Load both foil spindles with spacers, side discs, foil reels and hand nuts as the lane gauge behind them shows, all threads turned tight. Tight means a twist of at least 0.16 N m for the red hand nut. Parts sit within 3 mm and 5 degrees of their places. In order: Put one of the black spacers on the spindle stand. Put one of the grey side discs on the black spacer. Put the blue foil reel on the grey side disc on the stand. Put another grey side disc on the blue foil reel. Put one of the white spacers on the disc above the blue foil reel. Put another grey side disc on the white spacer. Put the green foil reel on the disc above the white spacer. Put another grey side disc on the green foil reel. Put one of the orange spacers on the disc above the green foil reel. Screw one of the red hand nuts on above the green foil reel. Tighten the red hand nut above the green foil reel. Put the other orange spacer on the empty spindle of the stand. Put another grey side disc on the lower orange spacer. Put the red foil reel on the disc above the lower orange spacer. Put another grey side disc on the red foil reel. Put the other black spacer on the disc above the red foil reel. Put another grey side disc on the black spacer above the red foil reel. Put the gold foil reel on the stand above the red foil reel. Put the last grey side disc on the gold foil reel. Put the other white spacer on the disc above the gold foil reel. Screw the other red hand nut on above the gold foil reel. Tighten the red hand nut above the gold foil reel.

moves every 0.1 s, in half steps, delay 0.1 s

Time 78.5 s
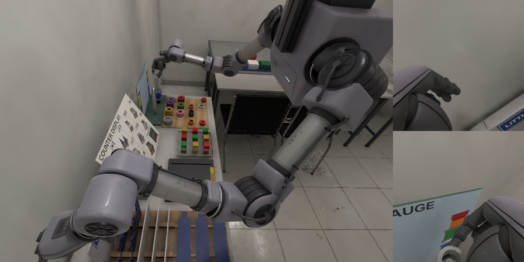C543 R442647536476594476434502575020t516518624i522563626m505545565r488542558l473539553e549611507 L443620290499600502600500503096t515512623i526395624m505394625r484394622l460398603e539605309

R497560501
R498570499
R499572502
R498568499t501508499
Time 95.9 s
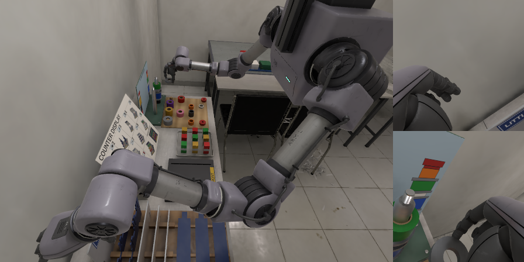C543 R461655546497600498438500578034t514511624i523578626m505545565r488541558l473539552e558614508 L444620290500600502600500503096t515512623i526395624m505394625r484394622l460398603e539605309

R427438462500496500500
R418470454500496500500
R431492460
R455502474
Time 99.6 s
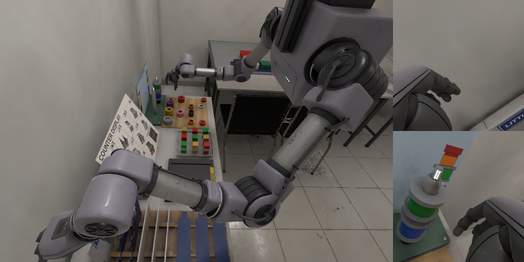C543 R468667537493600494435500576043t515507624i524585626m505544574r489540566l473538559e566618505 L443620290500600502600500503096t515512623i526395624m505394625r484394622l460398603e539605309

R587554474
R590554473
R590554473497500501500
R584554475
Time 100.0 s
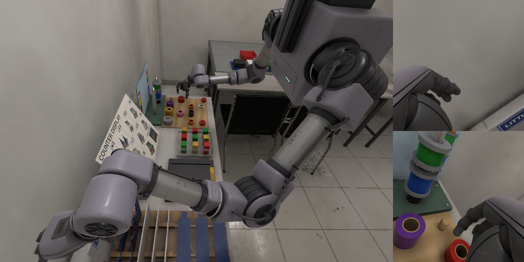C543 R487678532493600494435500576043t515507624i524585626m505544574r489540566l473538559e585619506 L443620290500600502600500503096t515512623i526395624m505394625r484394622l460398603e539605309

R573554478
R550548485
R525536493
R506518497
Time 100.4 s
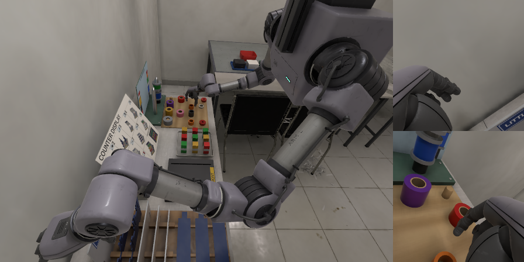C543 R500689528493599493435501576043t515507624i524585626m505544574r489540566l473538559e598619503 L444620289500600502600500503096t515512623i526395624m505394625r484394622l460398603e539605309

hold
hold
hold
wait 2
R499516502t500502500i500496500
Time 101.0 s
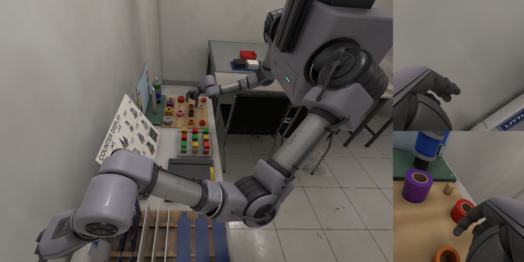C543 R501690528493599492435501576043t515507624i524585626m505544574r489540566l473538559e598619502 L443620290499600502600500503096t515512623i526395624m505394625r484394622l460398603e539605309

R498528503t500506500i499493500
R499524502t500509500i499490500
Rt500510500i499489500
Rt500509500i499489500
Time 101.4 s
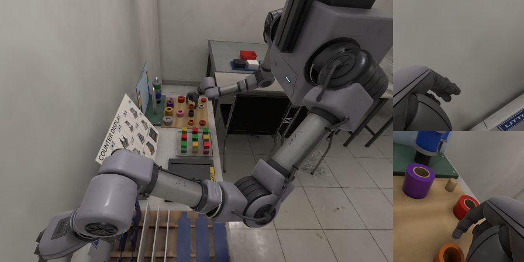C543 R500694528493599492435501576034t515512624i523579626m505544574r489540566l473538559e597621500 L443620290499600502600500503096t515512623i526395624m505394625r484394622l460398603e539605309

Rt500508500i499489500
Rt500508500i499490500
Rt500509500i500495500
Rt501502499i500496498
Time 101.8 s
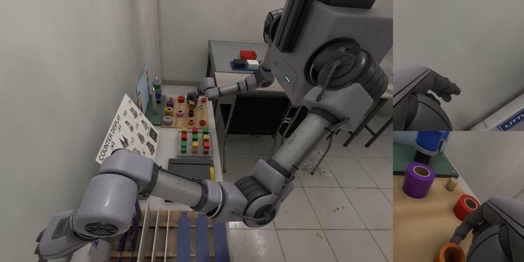C543 R500694528493599492435501576019t515521625i522567626m505544574r489540566l473538559e597621500 L443620290499600502600500503096t515512623i526395624m505394625r484394622l460398603e539605309

Rt501506498i499491497m500500497r500500498l500500498
Rt502510497i499486495r500500497
Rt501512498i499488497m500500497l500500497
Rt501514498i499488497m500500497r500500497
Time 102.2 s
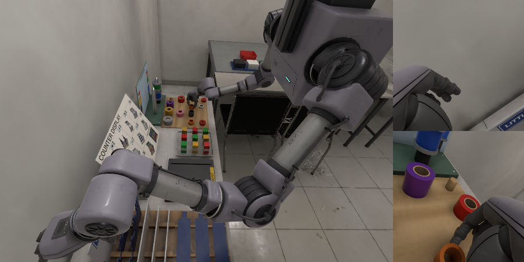C543 R500694528493599492435501576019t515521624i522565625m505544572r489540564l473538558e597621500 L443620290499600502600500503096t515512623i526395624m505394625r484394622l460398603e539605309

R500498500t502514498m500500497r500500497l500500498
R497486501i499487496m500500497l500500498
R492470502t503512498m500500497r500500497l500500498
R475446504
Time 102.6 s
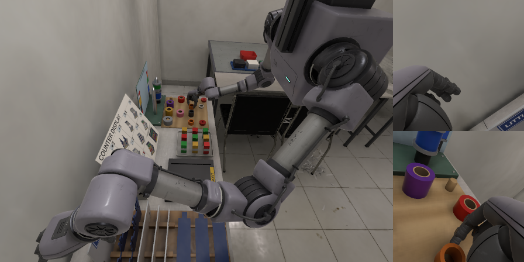C543 R500693528493599493435501576018t514522624i522566626m505544568r489540561l473538555e597620500 L444620290499600502600500503096t515512623i526395624m505394625r484394622l460398603e539605309

R458430505m500500497r500501497l500501498
R440422507
R432420509
R428422509m500501498r500501499l500501499
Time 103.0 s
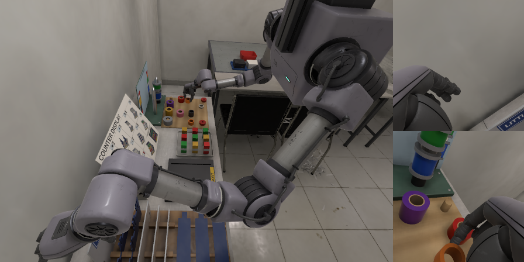C543 R492680529493599493435501576018t515521624i522565626m505544565r488541557l473538553e593618506 L444620290499600502600500503096t515512623i526395624m505394625r484394622l460398603e539605309

R427424511
R425422510
R427424511r500501499l500501499
R429426510
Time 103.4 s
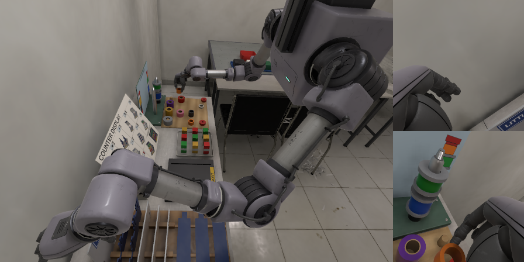C543 R477664531493599492435501576018t515521624i522565626m505545563r488542557l472539552e579617509 L443620290499600502600500503096t515512623i526395624m505394625r484394622l460398603e539605309

R428426509
R422426510502500501500
R421436509
R415450511
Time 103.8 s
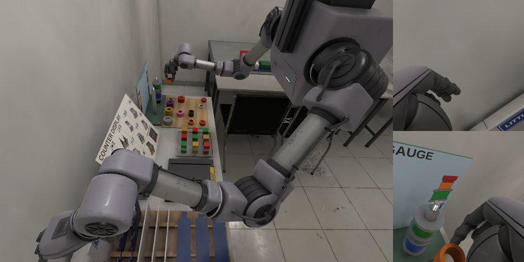C543 R461648534493599493435501576018t515521624i522565626m505545563r488543556l472540551e562615507 L443620290499600502600500503096t515512623i526395624m505394625r484394622l460398603e539605309

R415468511
R434486510
R458500505
R480506502
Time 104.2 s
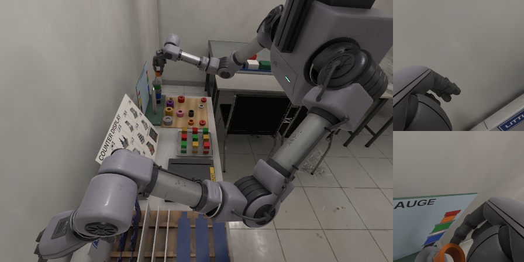C543 R445640536493599492435501576018t515521624i522565626m505545563r488543556l472540551e542611501 L443620290499600502600501503096t515512623i526395624m505394625r484394622l460398603e539605309

hold
hold
hold
hold
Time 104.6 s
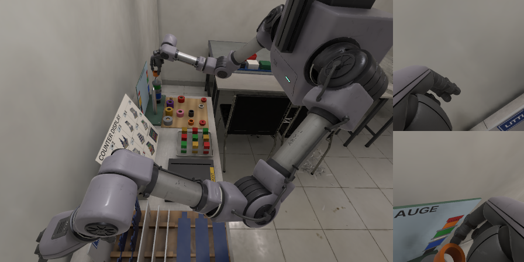C543 R442641536493599493435501576018t515521624i522565626m505545563r488543556l472540551e539611499 L444620290499600502600500503096t515512623i526395624m505394625r484394622l460398603e539605309

R500512500
R500528500
R500546500
R500552500
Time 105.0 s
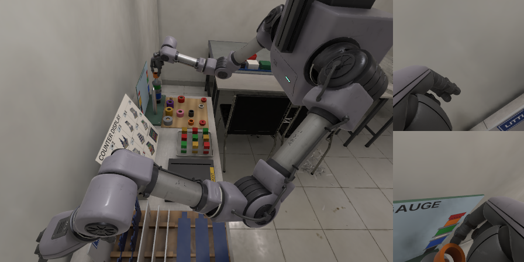C543 R442645536493599493435500576018t515521624i522565626m505545563r488543556l472540551e539611499 L443620290499600502600500503096t515512623i526395624m505394625r484394622l460398603e539605309

R500542500
R500528500
R498514499
R498504499
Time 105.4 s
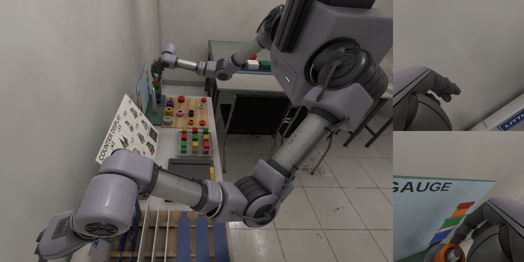C543 R442653536493599493435501576018t515521624i522565626m505545563r488543556l472540551e540612497 L443620290499600502600500503096t515512623i526395624m505394625r484394622l460398603e539605309

hold
Rt503513497
Rt502510498i499490497
R501500503t501503499i500497499
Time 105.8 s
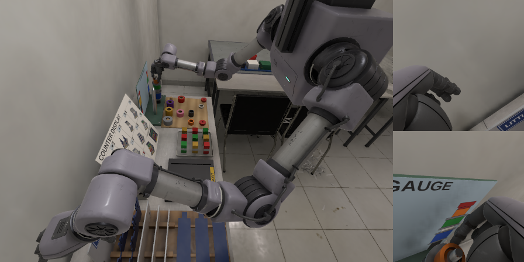C543 R442653536493599493435500576018t515521624i522565626m505545563r488543556l472540551e540613496 L444620290499600502600500503096t515512623i526395624m505394625r484394622l460398603e539605309

R504498505t499500500i500501500
R515496514t500499500
R531496523i500501500
R560508528501502498500t500499500i500501500
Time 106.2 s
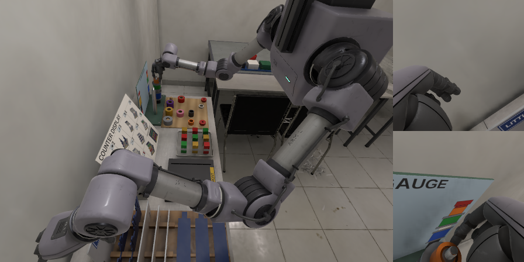C543 R444652538493599493435500576021t515520624i522567626m505545563r488543556l472540551e541613498 L443620289499600502600500503096t515512623i526395624m505394625r484394622l460398603e539605309

R587526525502502497500t500497500i500506500m500499505r500498504l500499503
R600542519502504497500t500494500i501509500m500500506r500497506l501498505
R602548515t500491500i501511500m500500506r500498508l501498506
R605550515501502498500i501509500m500500506l500499505
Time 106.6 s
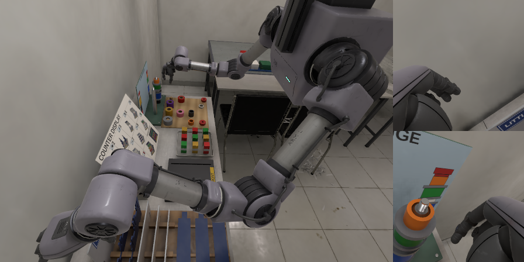C543 R462658543494600495436500577028t515516624i523574626m505544568r489540560l473538555e558615506 L443620290500600502600500503096t515512623i526395624m505394625r484394622l460398603e539605309

R604550516502502497500t500496500m500499505r500500504
R602550515502504497500t501500500l500500502
R603550514502504497500m500500502
R605550515502502497500t500501500r500500501
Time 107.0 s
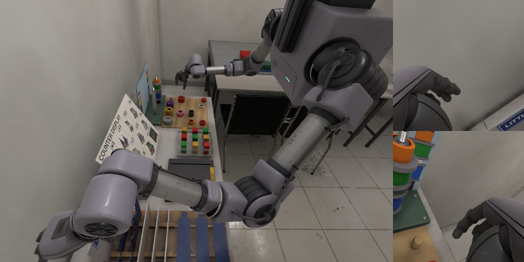C543 R483669546496600497438500579036t515511624i524581626m505543573r489540565l473538559e580613515 L443620290500600503600500503096t515512623i526395624m505394625r484394622l460398603e539605309

R602550515502502497500
R604550516502502497500
R605550515504504498500
R601552513
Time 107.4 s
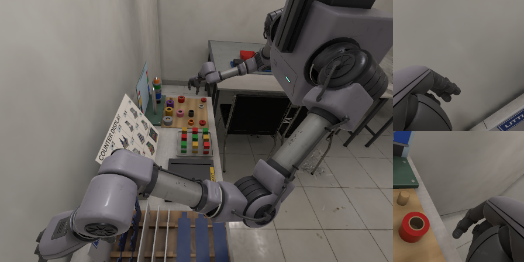C543 R505679549498600499439500579036t515511624i524581626m505544574r489540566l473538559e597606521 L443620290500600502600500503096t515512623i526395624m505394625r484394622l460398603e539605309

R591552511501502498500
R564546509501502498500
R534538506
R511522502
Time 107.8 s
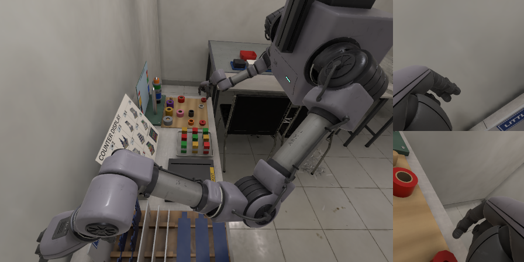C543 R522689551499600500441499581036t515511624i524581626m505544574r489540566l473538559e608602520 L444620290500600502600500503096t515512623i526395624m505394625r484394622l460398603e539605309

hold
hold
hold
R497516501t500501500i500498500
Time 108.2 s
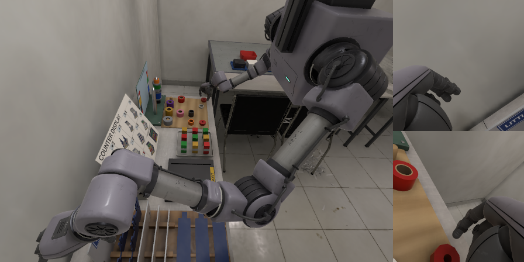C543 R523691552499600500441499581036t515511624i524581626m505544574r489540566l473538559e609604518 L443620290499600502600500503096t515512623i526395624m505394625r484394622l460398603e539605309

R496530502501498498500t500505500i499495500
R497524501t500508500i499492500
Rt500511500i499490500
Rt500510500i499489500
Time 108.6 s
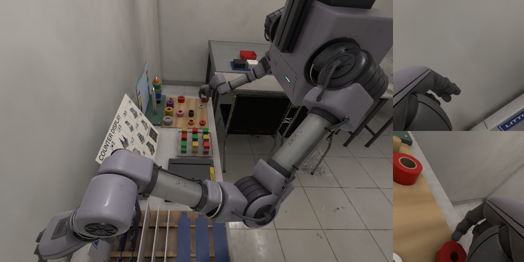C543 R522695552500600501440499580027t515517624i523575626m505544574r489540566l473538559e607607515 L443620289499600502600500503096t515512623i526395624m505394625r484394622l460398603e539605309

R500500500t500510500
Rt501501499i500495498
Rt502506498i499491497m500500497r500500497l500500498
Rt502511497i499487496
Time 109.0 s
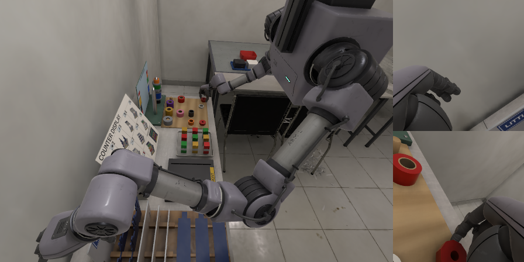C543 R522695552500600501440499580023t514519625i523571626m505544574r489540566l473538559e607607515 L443620290499600502600500503096t515512623i526395624m505394625r484394622l460398603e539605309

R500498500i499489498m500500497r500500497l500500497
R496484500t501514498i499488497m500500497r500500497
R489466498500496500500t502513498m500500497r500500497l500500498
R464446495500486500500m500500497r500500497l500500498
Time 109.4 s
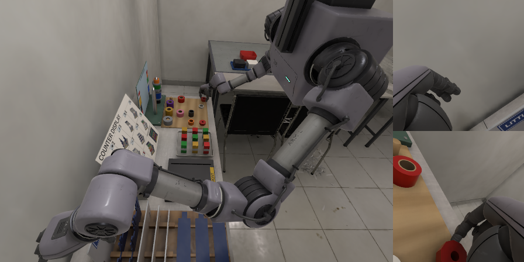C543 R522693552500600501440499580021t514520624i523570626m505544570r489540562l473538556e607606516 L444620290500600502600500503096t515512623i526395624m505394625r484394622l460398603e539605309

R439432490500476500500
R418428485500472500500m500500497r500501497l500501498
R411430483500472500500
R409434482498470499500m500500497r500501498l500501498
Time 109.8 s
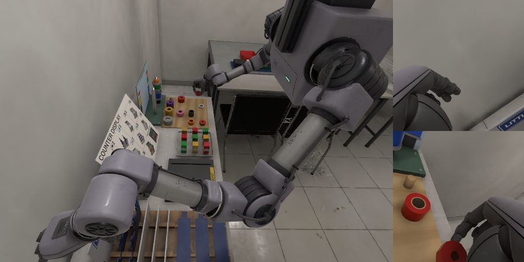C543 R508680549500600501428499569021t514520624i523570625m505544566r488541558l473538554e603600524 L443620290499600502600500503096t515512623i526395624m505394625r484394622l460398603e539605309

R407434481498468499500
R408436483500468500500m500501498r500501499l500501498
R405434480499468502500
R407436481500470500500
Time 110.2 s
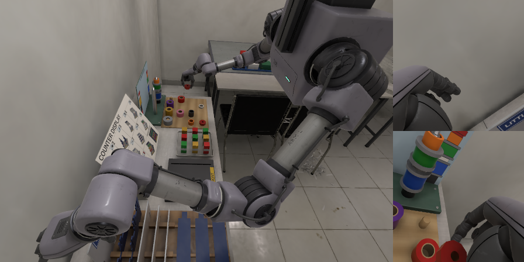C543 R489666545500600500414500551022t514520624i523570625m505544564r488542557l472539551e592599527 L444620290500600502600500503096t515512623i526395624m505394625r484394622l460398603e539605309

R406434482502468501500t503513498m500500499r500501499
R404434481502468501500
R406434482500468500500
R407440481500470500500
